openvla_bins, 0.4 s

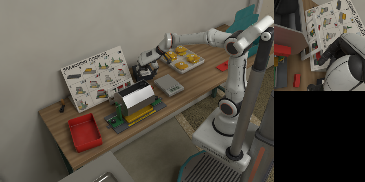R 63 -104 1726, 2 62 78, -100 3 0, 37, tips 22 26 177, 21 107 178, 9 62 105, -14 57 94, -30 56 84. Base. Camera 1218, -7 -75 -66

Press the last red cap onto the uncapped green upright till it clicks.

127 143 165 148 87 87 70 128 128 128 128 128 128 128 128 128 128 128 128 128 128 128 128 128 128
